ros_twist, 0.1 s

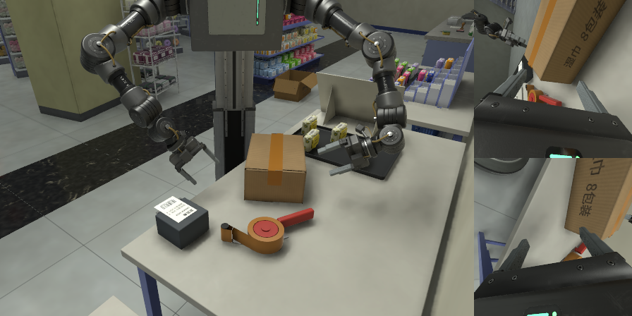R 470 -133 877, 5 65 -76, -19 75 63, 99. L 526 283 932, -22 -85 -48, -12 51 -85, 99. Base. Camera 1466 -81 1494, -87 5 -49, 6 100 0

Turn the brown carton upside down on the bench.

right_twist: {linear: {x: -0.061, y: 0.059, z: -0.014}, angular: {x: 0.18, y: -0.68, z: 0.61}}
right_gripper: {position: 0.099}
left_twist: {linear: {x: -0.040, y: 0.024, z: -0.043}, angular: {x: -0.36, y: -1.04, z: -0.52}}
left_gripper: {position: 0.099}
cmd_vel: {linear: {x: 0.000, y: 0.000}, angular: {z: 0.00}}
